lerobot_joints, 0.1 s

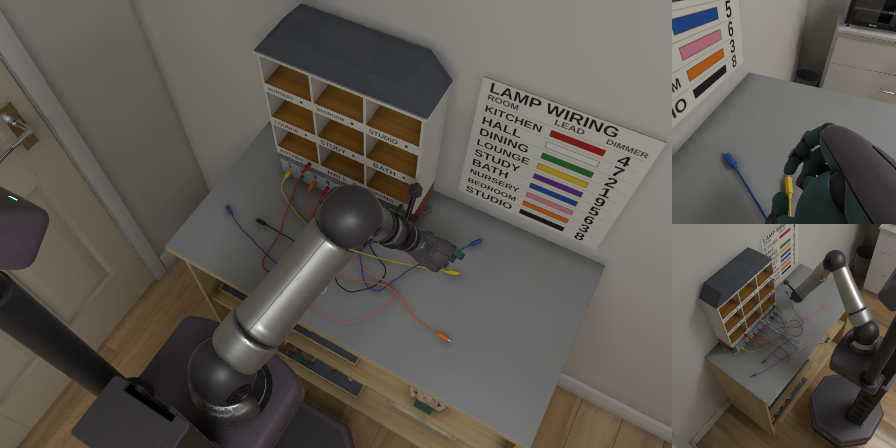R joints 22 54 18 100 75 -45 0, 606 -183 83, 50 -2 -87, -5 -100 0, 10, tips 18 29 106, 18 65 108, 7 43 74, -10 40 66, -21 39 59. Torso joints 734. Base. Camera -88 -370 1327, 43 30 -85, 51 -86 -5
{"j1.pos": 22.3, "j2.pos": 53.6, "j3.pos": 17.7, "j4.pos": 100.2, "j5.pos": 75.4, "j6.pos": -45.1, "j7.pos": 0.2, "grip.pos": 10, "thumb_x.pos": 17.6, "thumb_y.pos": 29.4, "thumb_z.pos": 106.4, "index_x.pos": 17.7, "index_y.pos": 64.7, "index_z.pos": 107.6, "middle_x.pos": 6.6, "middle_y.pos": 43.4, "middle_z.pos": 74.3, "ring_x.pos": -9.8, "ring_y.pos": 40.2, "ring_z.pos": 65.9, "little_x.pos": -20.9, "little_y.pos": 39.0, "little_z.pos": 59.3, "t1.pos": 734.1, "forward.pos": 0.0, "left.pos": 0.0, "turn_left.pos": 0.0}

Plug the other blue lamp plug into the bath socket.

{"j1.pos": 22.9, "j2.pos": 62.6, "j3.pos": 16.3, "j4.pos": 85.2, "j5.pos": 78.1, "j6.pos": -42.2, "j7.pos": -8.2, "grip.pos": 10, "thumb_x.pos": 17.7, "thumb_y.pos": 29.4, "thumb_z.pos": 106.4, "index_x.pos": 17.3, "index_y.pos": 64.7, "index_z.pos": 107.2, "middle_x.pos": 6.6, "middle_y.pos": 43.5, "middle_z.pos": 74.5, "ring_x.pos": -9.9, "ring_y.pos": 40.1, "ring_z.pos": 65.4, "little_x.pos": -20.6, "little_y.pos": 39.0, "little_z.pos": 59.4, "t1.pos": 734.1, "forward.pos": 0.0, "left.pos": 0.0, "turn_left.pos": 0.0}
